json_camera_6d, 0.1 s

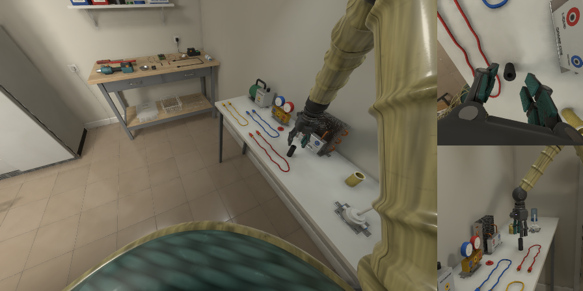R 413 -21 771, 1 69 72, 97 17 -18, 55. Camera 1506, 0 -69 -72
{"arm": {"position": [0.413, -0.021, 0.771], "rotation": [0.248, -0.703, 0.666, 0.969, 0.173, -0.179], "gripper": 0.055}}

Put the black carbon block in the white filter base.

{"arm": {"position": [0.413, -0.008, 0.785], "rotation": [0.249, -0.704, 0.666, 0.969, 0.172, -0.179], "gripper": 0.055}}
